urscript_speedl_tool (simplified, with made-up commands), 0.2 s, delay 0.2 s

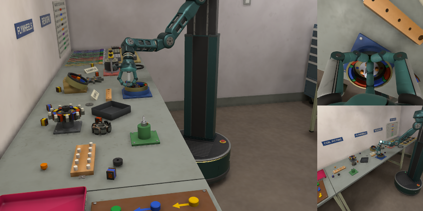R -185 488 1657, -8 99 -7, -17 5 98, 6, tips 0 -13 135, 9 5 136, -9 5 136. Base. Camera 1321, -1 34 94, 100 2 0

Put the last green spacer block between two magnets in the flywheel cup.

speedl(in_tool([0.000, 0.000, 0.000, 0.00, 0.00, 0.00]), a=5)
rq_move(234)
set_thumb([0.000, -0.009, 0.002])
set_index([0.006, 0.006, 0.001])
set_middle([-0.007, 0.001, 0.001])
set_base([0.000, 0.000, 0.00])
